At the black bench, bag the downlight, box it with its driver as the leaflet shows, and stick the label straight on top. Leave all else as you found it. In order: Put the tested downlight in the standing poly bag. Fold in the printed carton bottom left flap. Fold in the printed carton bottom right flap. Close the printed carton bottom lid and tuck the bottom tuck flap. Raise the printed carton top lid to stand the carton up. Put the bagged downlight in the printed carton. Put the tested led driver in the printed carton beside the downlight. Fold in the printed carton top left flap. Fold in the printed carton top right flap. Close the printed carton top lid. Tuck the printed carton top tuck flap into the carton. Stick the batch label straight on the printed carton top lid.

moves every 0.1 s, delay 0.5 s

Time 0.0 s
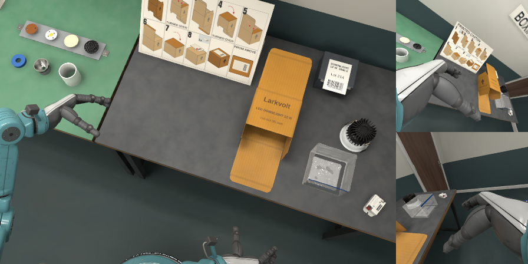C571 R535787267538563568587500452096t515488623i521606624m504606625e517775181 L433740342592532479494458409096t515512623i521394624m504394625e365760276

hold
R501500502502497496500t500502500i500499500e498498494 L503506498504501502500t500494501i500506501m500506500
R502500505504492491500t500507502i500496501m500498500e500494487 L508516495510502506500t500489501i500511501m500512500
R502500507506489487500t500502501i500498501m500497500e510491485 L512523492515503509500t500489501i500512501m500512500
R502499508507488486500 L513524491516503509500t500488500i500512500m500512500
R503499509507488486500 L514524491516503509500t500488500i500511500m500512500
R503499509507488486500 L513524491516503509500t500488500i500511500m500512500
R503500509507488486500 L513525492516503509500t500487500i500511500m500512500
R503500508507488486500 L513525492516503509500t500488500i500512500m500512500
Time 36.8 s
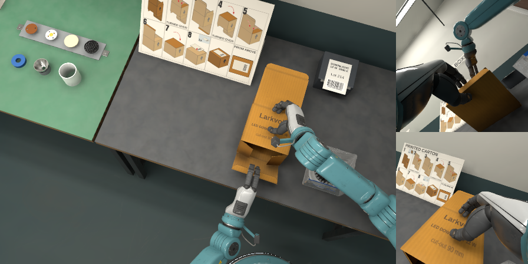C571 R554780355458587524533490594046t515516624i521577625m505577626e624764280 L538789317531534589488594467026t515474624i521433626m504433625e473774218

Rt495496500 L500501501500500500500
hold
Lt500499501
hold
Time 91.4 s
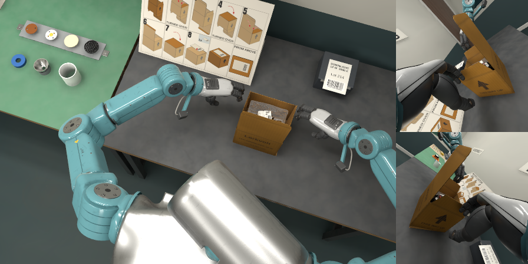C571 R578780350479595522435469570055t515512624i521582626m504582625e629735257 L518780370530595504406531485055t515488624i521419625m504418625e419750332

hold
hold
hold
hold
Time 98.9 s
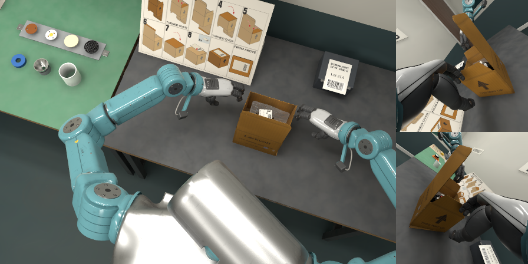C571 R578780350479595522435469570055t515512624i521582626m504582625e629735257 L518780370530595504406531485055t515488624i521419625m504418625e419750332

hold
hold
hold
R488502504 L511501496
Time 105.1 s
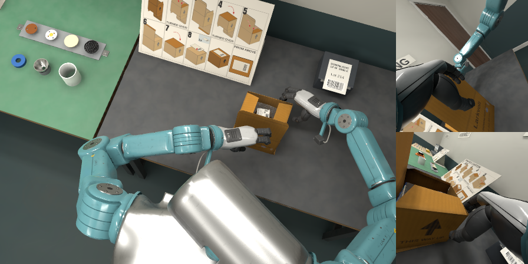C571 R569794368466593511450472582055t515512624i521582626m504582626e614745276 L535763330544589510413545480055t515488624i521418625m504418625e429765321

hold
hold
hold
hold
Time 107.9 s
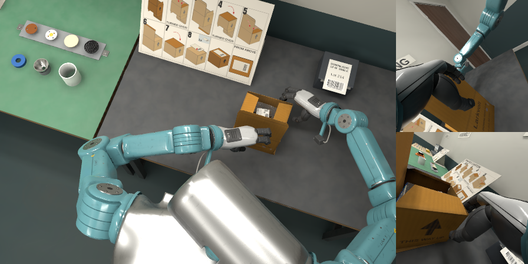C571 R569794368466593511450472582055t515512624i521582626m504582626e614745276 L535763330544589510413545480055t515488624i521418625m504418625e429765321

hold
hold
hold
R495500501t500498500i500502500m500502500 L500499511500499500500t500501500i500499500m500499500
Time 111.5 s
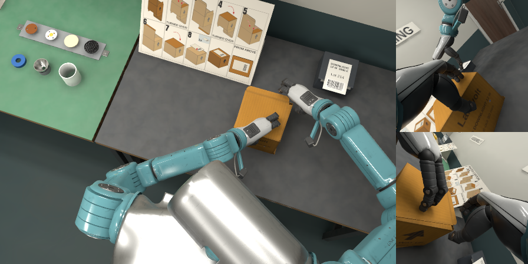C571 R567780370492594532440470574061t515509624i521585626m504585625e620737275 L547787347533591525427541445069t515495624i521411625m504411625e446776307

L500501500500500501500
hold
hold
Lm500500501
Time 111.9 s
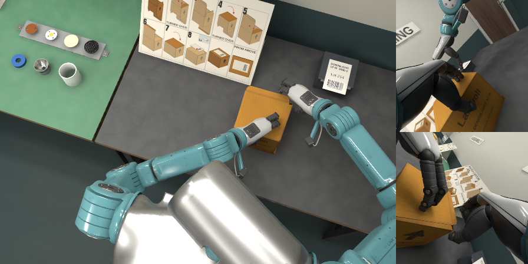C571 R567780371492594532440470574061t515509624i521585626m504585625e620737275 L547787347533591525427541445069t515495624i521411625m504411625e446776307

hold
hold
hold
L501501502499500501500
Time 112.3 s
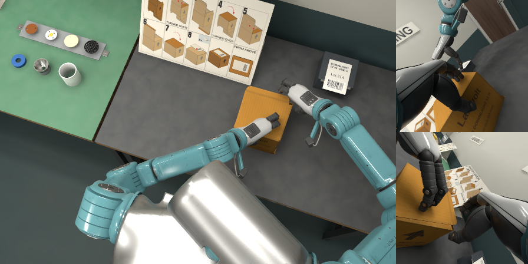C571 R567780371492594532440470574061t515509624i521585626m504585625e620737275 L547787347532591525427540445069t515495624i521411625m504410625e446776307

L502501504498499502500m499501500
L504501503
L505502500
L506502498m500501500
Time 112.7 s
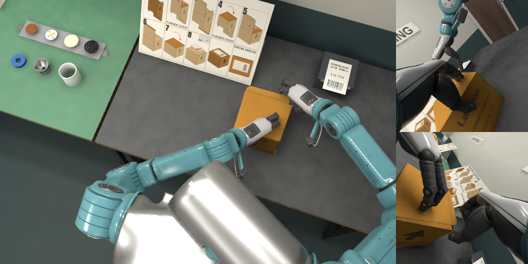C571 R567780371492594532440470574061t515509624i521585626m504585625e620737275 L547787347532591525427541445069t515495624i521411625m504410626e446776307

L506502498
L505502498
L504502499
hold
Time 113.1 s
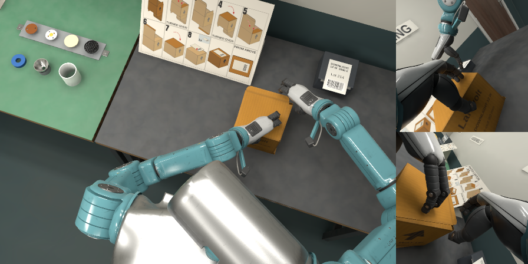C571 R567780371492594532440470574061t515509624i521585626m504585625e620737275 L548787347531592524427539444069t515495624i521411625m503410625e448776308

hold
Lm501502500
hold
hold
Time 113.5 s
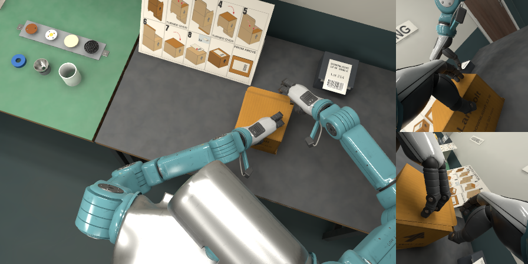C571 R567780371492594532440470574061t515509624i521585626m504585625e620737275 L550787347531592524427539444070t515495624i521411625m503410625e450776307

hold
hold
hold
hold
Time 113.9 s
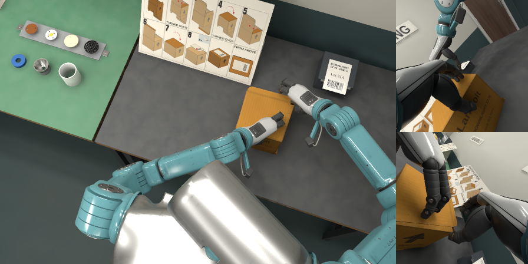C571 R567780371492594532440470574061t515509624i521585626m504585625e620737275 L550787347531592524427539444070t515495624i521411625m504410625e450776307

hold
hold
hold
Lt500501501m501502501
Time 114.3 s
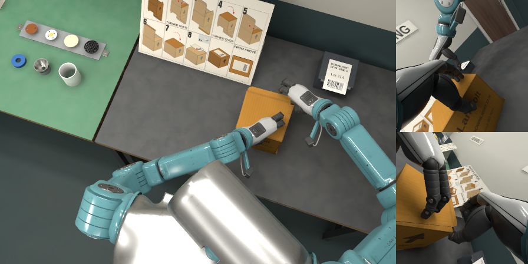C571 R567780371492594532440470574061t515509624i521585626m504585625e620737275 L550787347531592524427539444070t515495624i521411625m504410625e450776307

hold
hold
hold
Lt500499500i500501501m500501500
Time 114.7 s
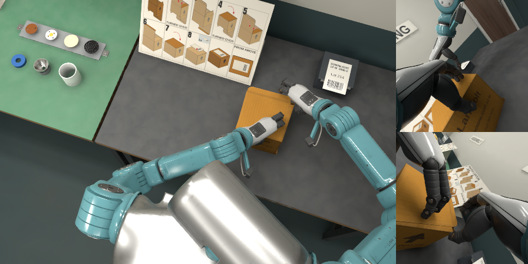C571 R567780371492594532440470574061t515509624i521585626m504585625e620737275 L550787347531592524427539444070t515495624i521411625m504410625e450776307

Lt500495500i500504501m500502500
Lt501491500i500507500m500504499
Lt501489500i500509500
Lt500492500
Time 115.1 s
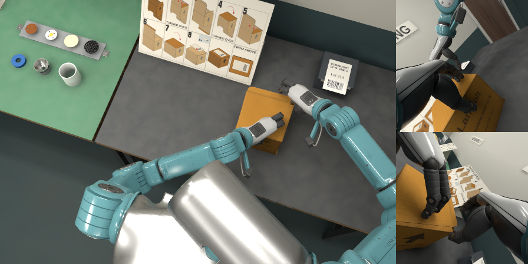C571 R567780371492594532440470574061t515509624i521585626m504585625e620737275 L550787347531592524427539444071t515496625i521411625m505410626e450776307

L500502500t500494500i500506500m500504500
Lt499497500i500504500
Lt499499500i500503500m500502501
Lt499500500i500502500
Lt499500500i500501500m500501500
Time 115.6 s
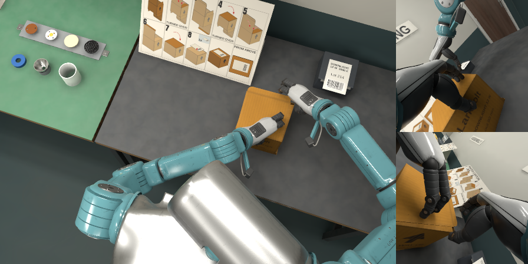C571 R567780370492594532440470574061t515509624i521585626m504585625e620737275 L550787347531592524427539444065t516493625i521414626m504412625e450776307

Lt499501500
hold
hold
Lt499501500
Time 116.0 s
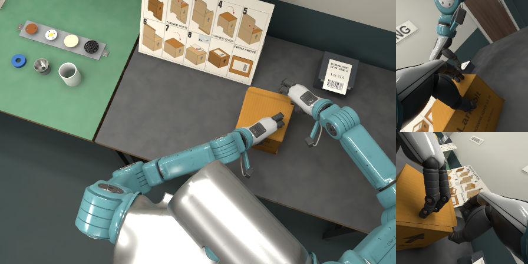C571 R567780370492594532440470574061t515509624i521585626m504585625e620737275 L551787347531592524427539444064t516493625i521415626m504413625e450776307

Lm500500501
Li501500500
hold
Li500496500m500498500
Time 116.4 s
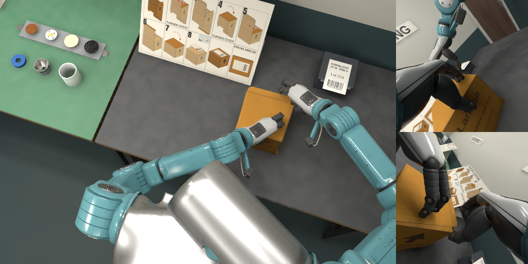C571 R567780371492594532440470574061t515509624i521585626m504585625e620737275 L551787347531592524427539444065t516494625i521415626m504413625e450776307

hold
hold
Lt500499500i499500500
Lt500495500i500503500m500502500
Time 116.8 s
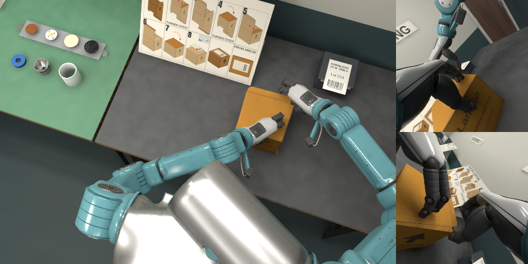C571 R567780370492594532440470574061t515509624i521585626m504585625e620737275 L551787347531592524427539444066t515495625i521415626m504413625e450776307

Lt500494500i500504500
Li500507500m500505500
Lt500497500i500506500m500504500
Lt500499500i500504500m500503500
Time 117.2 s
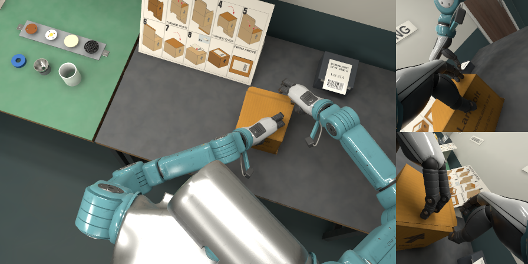C571 R567780371492594532440470574061t515509624i521585626m504585625e620737275 L551787347531592524427539444069t515495625i521411626m504411625e450776307

hold
Lt500501500i500502500
hold
Li500501500m500501500
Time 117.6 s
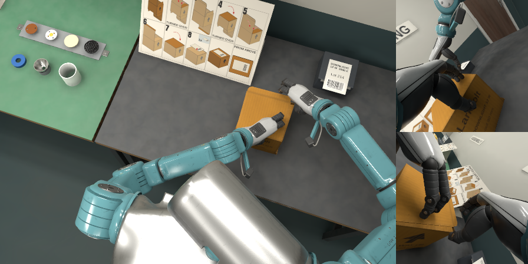C571 R567780371492594532440470574061t515509624i521585626m504585625e620737275 L551787347531592524427539444065t515493625i521414626m504411625e450776307

Lt500501500
hold
hold
Li500497500m500499500
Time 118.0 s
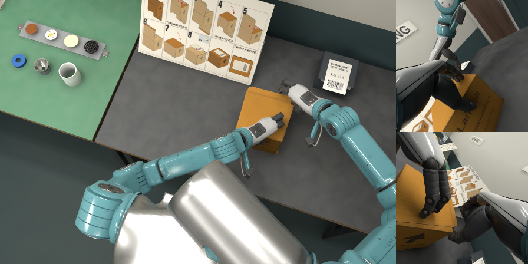C571 R567780371492594532440470574061t515509624i521585626m504585625e620737275 L551787347531592524427539444066t516494625i521414625m504412625e450776307

hold
hold
hold
Li500499500m500500501
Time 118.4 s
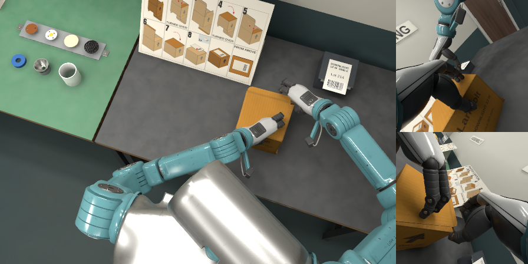C571 R567780371492594532440470574061t515509624i521585626m504585625e620737275 L551787347531592524427539444067t516495625i521414625m504412625e450776307

hold
hold
hold
hold
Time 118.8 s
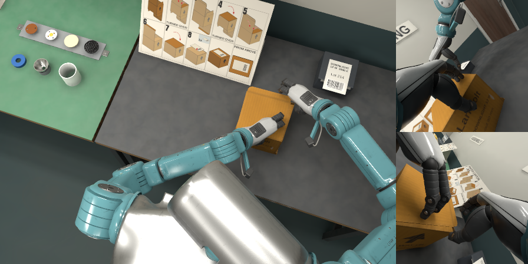C571 R567780371492594532440470574061t515509624i521585626m504585625e620737275 L551787347531592524427539444069t516495625i521411625m504411625e450776307

Lt500501499
hold
hold
Lm500501500
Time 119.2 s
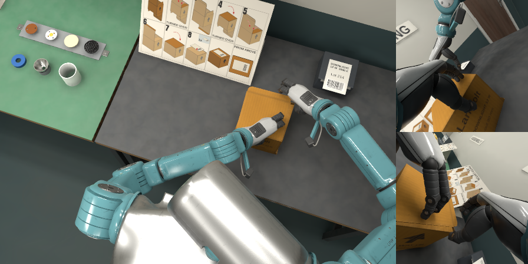C571 R567780371492594532440470574061t515509624i521585626m504585625e620737275 L550787347531592524427539444069t516495625i521411625m504410625e450776307

hold
hold
hold
hold
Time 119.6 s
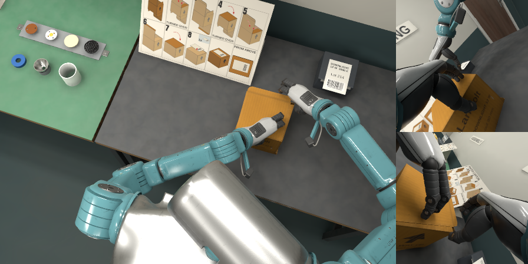C571 R567780371492594532440470574061t515509624i521585626m504585625e620737275 L550787347531592524427539444070t516495624i521411625m504410625e450776307

Lm500502500
hold
hold
hold
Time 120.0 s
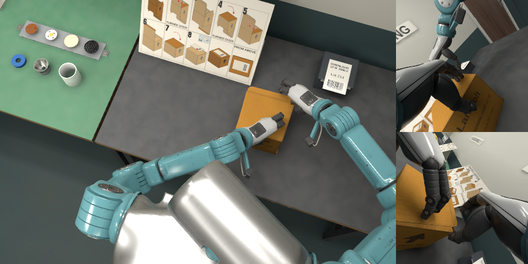C571 R567780371492594532440470574061t515509624i521585626m504585625e620737275 L551787347531592524427539444070t515496624i521411625m504410625e450776307

hold
hold
Lm499502501
hold
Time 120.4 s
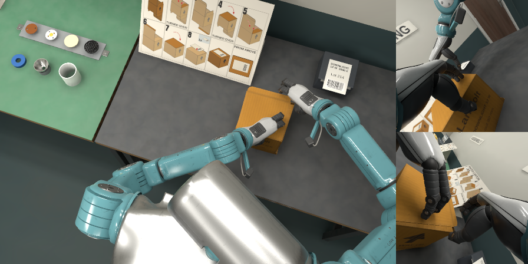C571 R567780371492594532440470574061t515509624i521585626m504585625e620737275 L551787347531592524427539444070t515496624i521411625m504410625e450776307

hold
hold
Lm500502500
hold
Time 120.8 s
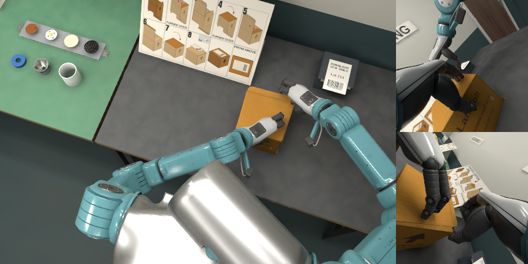C571 R567780371492594532440470574061t515509624i521585626m504585625e620737275 L551787347531592524427539444070t515496624i521411625m504410625e450776307

hold
Lm501502500
hold
hold
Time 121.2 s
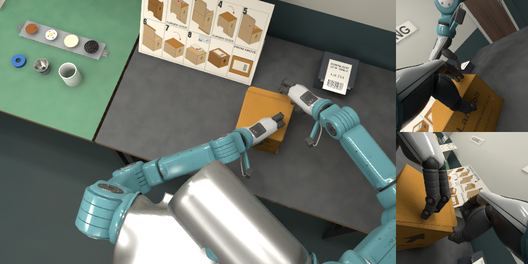C571 R567780371492594532440470574061t515509624i521585626m504585625e620737275 L551787347531592524427539444070t515496624i521411625m503410626e450776307

hold
hold
hold
Lm500503500
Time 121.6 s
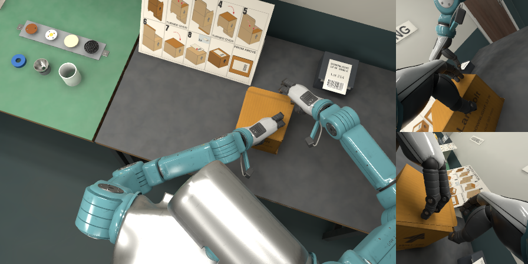C571 R567780371492594532440470574061t515509624i521585626m504585625e620737275 L551787347531592524427539444070t515496624i521411625m504410625e450776307

hold
hold
hold
hold
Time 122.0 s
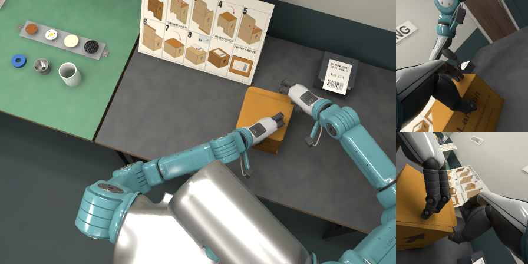C571 R567780371492594532440470574061t515509624i521585626m504585625e620737275 L551787347531592524427539444070t515496624i521411625m504410625e450776307

hold
hold
hold
hold
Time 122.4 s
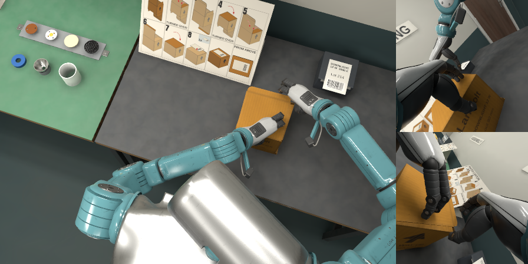C571 R567780371492594532440470574061t515509624i521585626m504585625e620737275 L551787347531592524427539444070t515496624i521411625m504411625e450776307

hold
hold
hold
hold
hold
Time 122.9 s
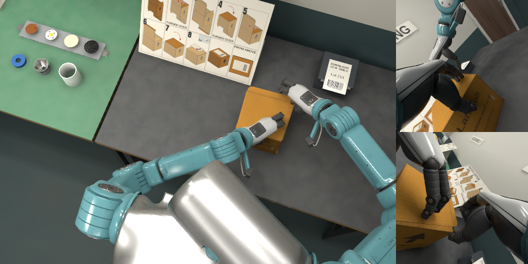C571 R567780371492594532440470574061t515509624i521585626m504585625e620737275 L551787347531592524427539444070t515496624i521411625m504411625e450776307

hold
hold
hold
hold
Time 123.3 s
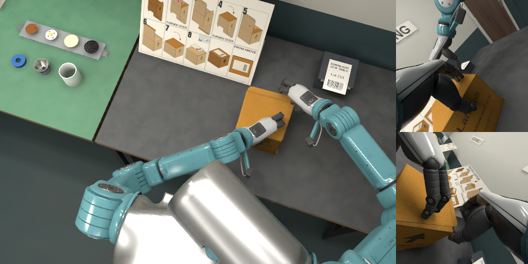C571 R567780371492594532440470574061t515509624i521585626m504585625e620737275 L551787347531592524427539444070t515496624i521411625m504411625e450776307

hold
hold
hold
R503506501500499500500 L500502500500500500500
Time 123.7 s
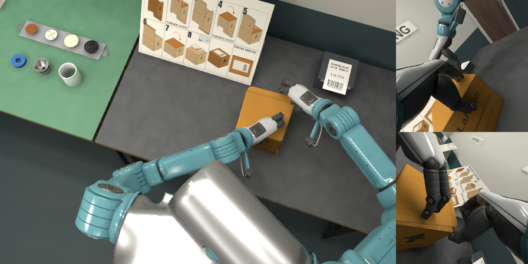C571 R567780371492594532440470574061t515509624i521585626m504585625e620737275 L551787347531592524427539444070t515496624i521411625m504411625e450776307

R506511502500498500500 L500502501500499499500
R505513502
R502511501 L500501501m500502500
R500510501
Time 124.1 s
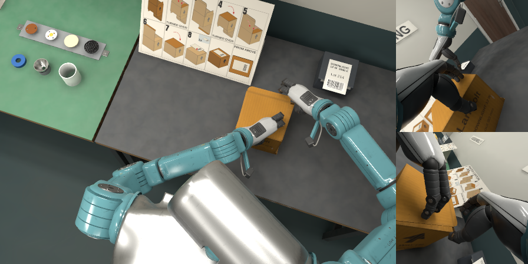C571 R567780371492594532440470574061t515509624i521585626m504585625e620737275 L551787347531592524427539444070t515496624i521411625m504411625e450776307

R501509501
R501509501
R501511501 L500501500501500500500
R500512501
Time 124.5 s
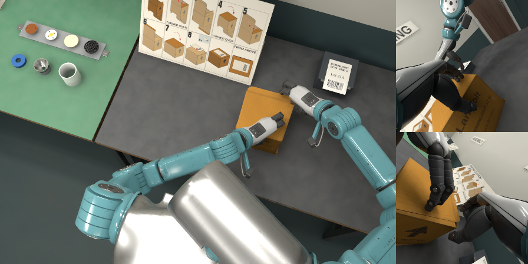C571 R568785371492594532439470573061t515509624i521585626m504585625e619738275 L551787347532592524428540443070t515496624i521411625m504411625e450776307

R500513500 Lm499501500
R500513499i501498500 L500501500500500499500
R499511499498499500500 L499500500501500499500
R499507498497499500500i502496500 L499500500501499499500t499499501
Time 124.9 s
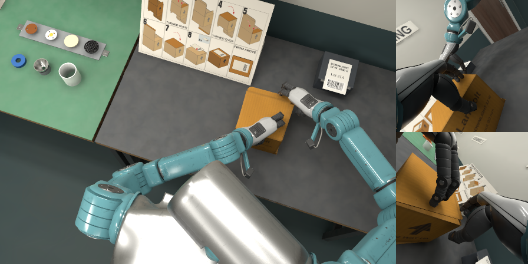C571 R569788372492594533439469573062t515509624i521586626m504585625e618740275 L551787347532591525428541444070t515496624i521411625m504411625e450776307

R499503497497499500500i501496500 L500500501501499498500
R499500496496500501500i501496500 L500499500502500497500m501499500
R498497496495500501500 L499499500503501496500
R498494497495499501500 L498499500504500496500t498496500
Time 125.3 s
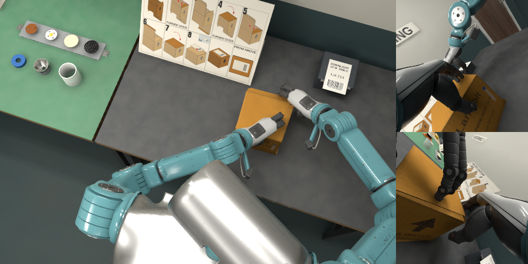C571 R569792372491594532439470573062t515509624i520587625m504585625e617741275 L550787347533591526428542444071t516497624i521411625m504412625e449776306

R498492497495499501500 L499499500504500496500t498495500m500499500
R498492497495499501500i502497500 L499499500504500496500t497494500
R498491496495499501500 L499499500504500496500t497493500
R498491496495499502500 L499499501504500495500t497492500
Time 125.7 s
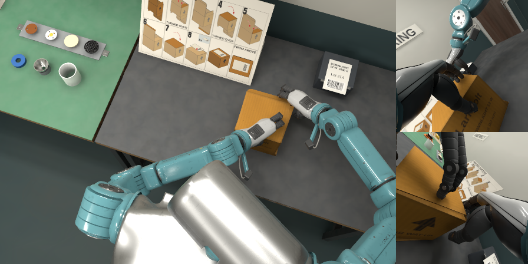C571 R569792371490596527439473575062t515509624i521586625m504585625e617740276 L550787346536589528430546445073t516499625i521411625m504411625e448777304

R497491496495499502500 L499499501503500495500t497491500
R497492497495499501500e502491504 L500499502503500497500
R497493496495499501500 L500499502502500498500t497490501
R498495495495499501500i503496501 Lt496489501
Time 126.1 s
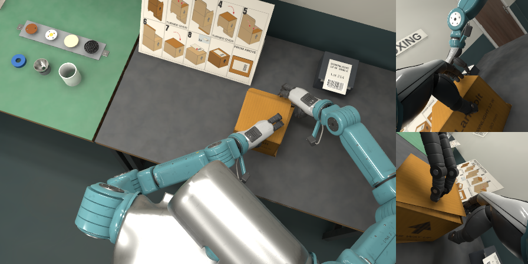C571 R569789370489597521440477576062t515509624i520585625m504585625e617738278 L550786346540586532433552447074t516500624i521411625m504411625e446778301

R497497494495498502500 L501500502
R496498494496498502500 L501501503501500501500t496488500
R496499495496499501500 L501501503500500502500t496487500
R497498496497499501500i503495500 L501502503498500502500m500503501
